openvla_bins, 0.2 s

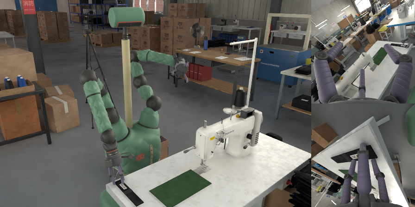R -191 413 1386, 25 97 3, -55 11 83, 51. L 167 -180 1604, -2 43 -90, -100 2 3, 102. Camera 913, 0 -93 -37

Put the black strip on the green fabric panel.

128 120 125 128 128 128 93 128 128 127 128 128 128 255
